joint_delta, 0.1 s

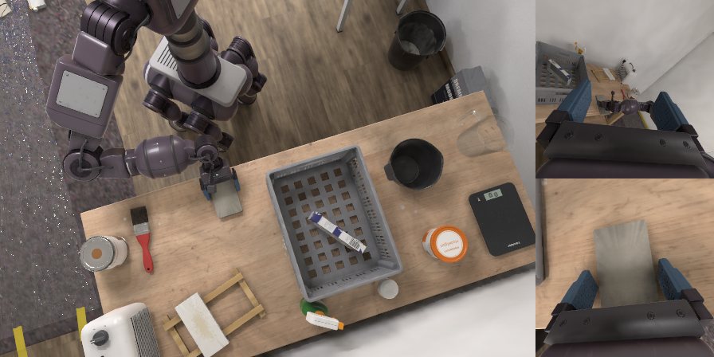R joints -1 62 -26 122 9 -82 -90, 439 -450 912, 48 -47 -74, -70 -71 0, 94. L joints 62 30 -14 129 -108 62 43, 446 -13 1437, 26 -96 -7, -87 -27 41, 94. Torso joints 298. Camera 633 -509 2096, -6 14 -99, 89 46 1

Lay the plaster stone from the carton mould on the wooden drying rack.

R499495494494493505502500
